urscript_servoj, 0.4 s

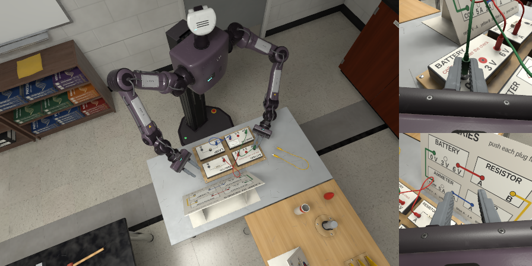R joints 15 138 -65 128 25 11 -78, 419 -451 287, 79 19 -57, 24 -97 0, 36. L joints 61 34 -109 82 12 20 -118, 517 -57 72, 26 -92 -29, -96 -26 -1, 11. Torso joints 720. Base. Camera 733 -610 1437, -35 25 -90, 71 70 -8
servoj([0.2555, 2.4103, -1.1382, 2.2335, 0.4382, 0.1842, -1.3646]) # right
rq_move(172) # right
servoj([1.0723, 0.5950, -1.9083, 1.4359, 0.2123, 0.3515, -2.0643]) # left
rq_move(230) # left
set_torso([0.720])
set_base([0.000, 0.000, 0.0000])

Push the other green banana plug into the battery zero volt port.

servoj([0.2530, 2.4068, -1.1330, 2.2292, 0.4347, 0.1842, -1.3619]) # right
servoj([1.0468, 0.5719, -1.9107, 1.3884, 0.2206, 0.3691, -2.0698]) # left
rq_move(255) # left
set_base([0.000, 0.000, 0.0001])
